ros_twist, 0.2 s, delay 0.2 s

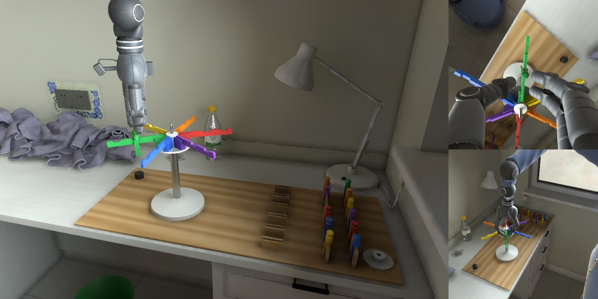R 640 -194 286, 4 5 -100, 85 52 6, 24, tips 0 -24 176, 15 23 178, -15 22 178. Base. Camera -56 -614 558, 88 24 -41, 25 -97 -1

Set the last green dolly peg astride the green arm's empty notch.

twist: {linear: {x: 0.083, y: -0.234, z: 0.032}, angular: {x: -0.02, y: 0.00, z: 0.28}}
gripper: {position: 0.023}
thumb: {thumb_x: 0.000, thumb_y: 0.000, thumb_z: 0.000}
index: {index_x: 0.000, index_y: 0.000, index_z: 0.000}
middle: {middle_x: 0.000, middle_y: 0.000, middle_z: 0.000}
cmd_vel: {linear: {x: 0.000, y: 0.000}, angular: {z: 0.00}}
